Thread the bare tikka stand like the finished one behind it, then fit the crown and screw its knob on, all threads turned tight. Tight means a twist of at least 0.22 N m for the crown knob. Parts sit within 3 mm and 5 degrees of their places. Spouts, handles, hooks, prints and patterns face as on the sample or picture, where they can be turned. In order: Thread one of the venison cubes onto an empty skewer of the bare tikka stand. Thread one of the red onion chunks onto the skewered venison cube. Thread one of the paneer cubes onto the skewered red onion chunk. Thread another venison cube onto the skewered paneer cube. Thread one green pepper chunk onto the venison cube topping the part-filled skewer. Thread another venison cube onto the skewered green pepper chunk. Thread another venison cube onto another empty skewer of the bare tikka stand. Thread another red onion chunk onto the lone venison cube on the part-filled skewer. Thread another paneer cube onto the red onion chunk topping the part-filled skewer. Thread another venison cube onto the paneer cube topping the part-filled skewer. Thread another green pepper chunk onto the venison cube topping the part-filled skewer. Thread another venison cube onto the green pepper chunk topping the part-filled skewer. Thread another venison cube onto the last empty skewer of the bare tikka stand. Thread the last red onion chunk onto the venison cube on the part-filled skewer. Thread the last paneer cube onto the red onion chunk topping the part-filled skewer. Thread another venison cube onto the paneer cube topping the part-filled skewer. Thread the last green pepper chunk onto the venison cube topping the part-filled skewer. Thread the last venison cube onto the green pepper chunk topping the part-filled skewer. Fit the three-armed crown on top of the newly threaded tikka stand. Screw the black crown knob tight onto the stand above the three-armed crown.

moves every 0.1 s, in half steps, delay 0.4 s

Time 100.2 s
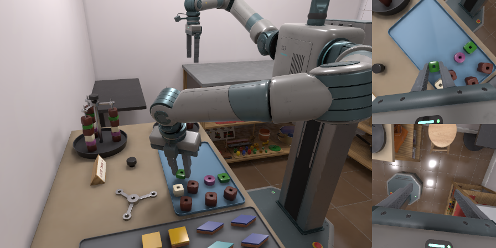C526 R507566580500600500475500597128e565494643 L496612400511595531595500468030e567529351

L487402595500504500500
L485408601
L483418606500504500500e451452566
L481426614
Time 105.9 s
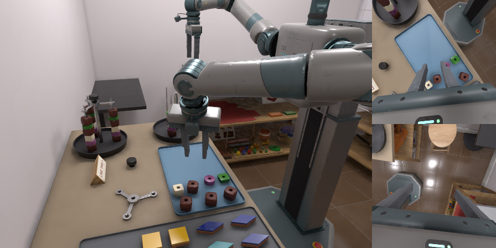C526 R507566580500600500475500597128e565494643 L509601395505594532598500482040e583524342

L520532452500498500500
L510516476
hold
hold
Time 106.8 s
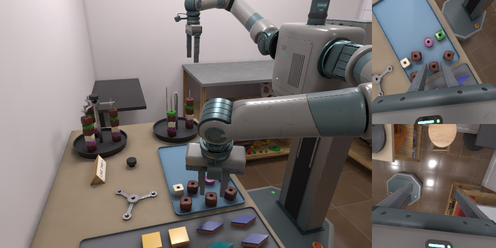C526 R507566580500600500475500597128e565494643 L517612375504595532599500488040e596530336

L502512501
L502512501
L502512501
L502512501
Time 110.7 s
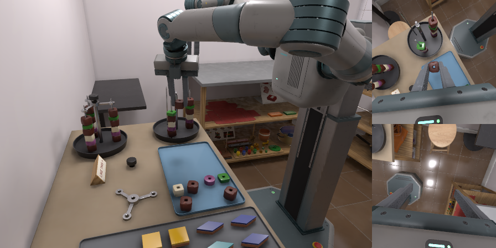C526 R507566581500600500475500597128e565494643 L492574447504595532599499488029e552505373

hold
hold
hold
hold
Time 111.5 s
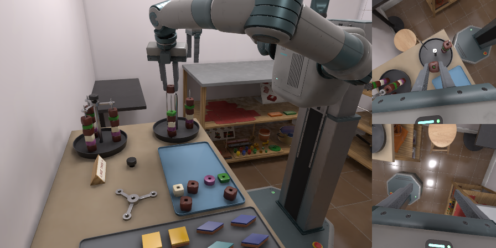C526 R507566580500600500475500597128e565494643 L485570466504595532599500488029e544503386

L503528497
L503544497
L503560499
L503580499e485540499
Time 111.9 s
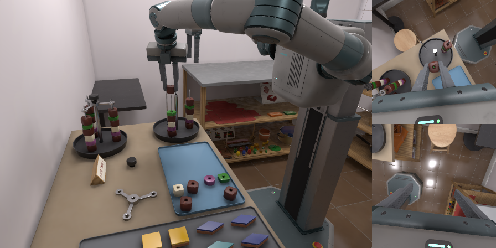C526 R507566581500600500475500597128e565494643 L485571466504595532599500488029e544503386

L503598499e482546502
L503588499
L503568499
L503542499
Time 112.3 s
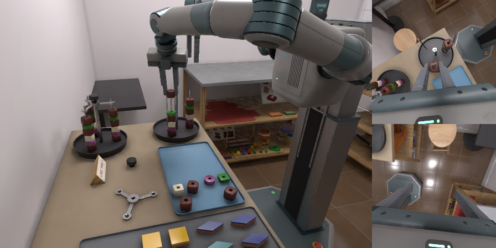C526 R507566581500600500475500597128e565494643 L485577466504595533599500488029e543507385

hold
hold
hold
hold
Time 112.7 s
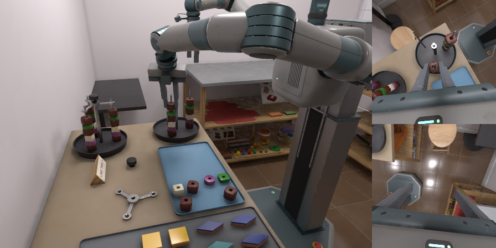C526 R507566581500600500475500597128e565494643 L485589466504594533599500488029e542512384

L504506499
L504500499498500499510
L504498499
hold
hold
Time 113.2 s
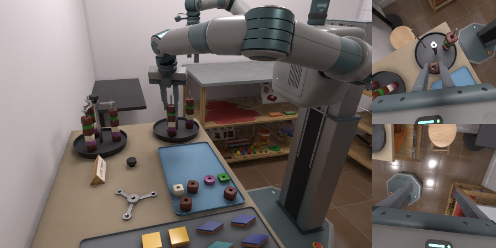C526 R507566581500600500475500597128e565494643 L485589466504594533599500488029e542512384

L503492497
L502472488
L504454476
L517454449500502500500
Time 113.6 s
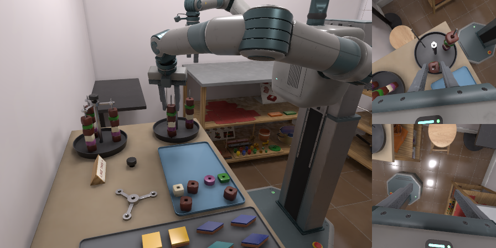C526 R507566581500600500475500597128e565494643 L485590466504595532599500488039e542512385

L537470420500506500500
L555496394500512500500e557506418
L565516381502518501500e565518408
L571530376500522500500e568526409
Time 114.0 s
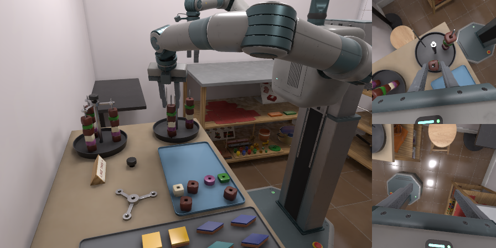C526 R507566581500600500475500597128e565494643 L485584463504595532599500488039e544510382

L574536375501524498500e569532413
L573538377501526498500
L573538377501526498500
L571538376500526500500
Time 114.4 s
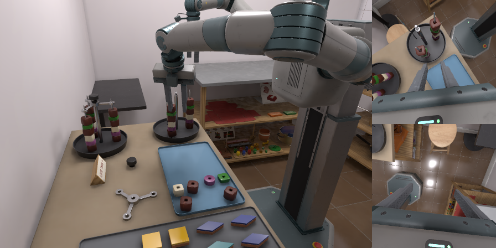C526 R507566580500600500475500597128e565494643 L494585445506595532598501480039e554511368

L572540374498526499500e574532436
L571542376498526499500e575534441
L570544378498526499500e575528447
L572548381498526499500
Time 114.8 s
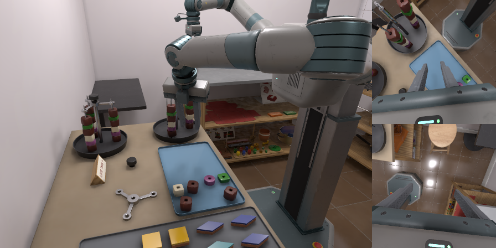C526 R507566581500600500475500597128e566494643 L505592425511594531594500466039e567517354

L574550381498526499500
L573554383500524500500
L572556387500522500500
L562554405500516500500
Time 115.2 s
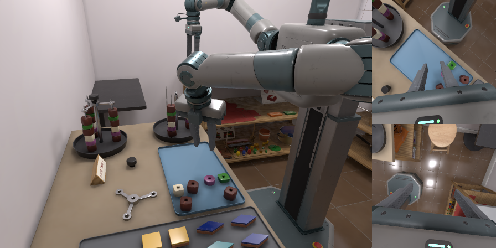C526 R507566580500600500475500597128e565494643 L516599404515595529588500452039e580522344

L548548425e544520481
L530530455498504499500e522512491
L516516478e509502497
hold
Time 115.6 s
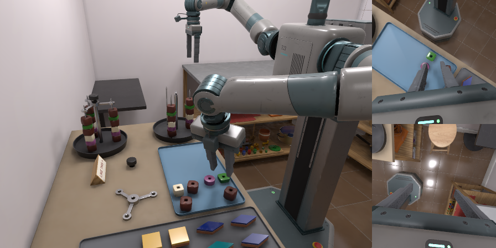C526 R507566580500600500475500597128e565494643 L528608386518595527581501442039e593529337

hold
hold
hold
L502500501
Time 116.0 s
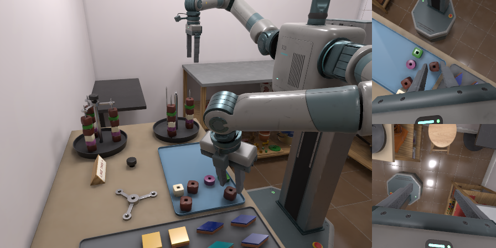C526 R507566580500600500475500597128e565494643 L531613380519595526580500440039e597530335

L502504501
L502508501
L502512501
L502512501
L502514501
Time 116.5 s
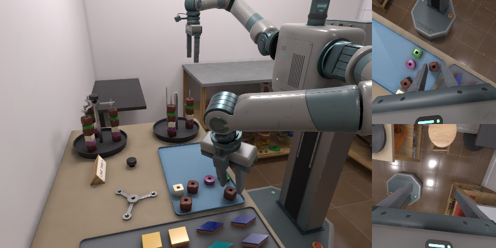C526 R507566580500600500475500597128e565494643 L531613380519595526580500440039e597530335

L502512501
L502512501
L502512501
L502512501
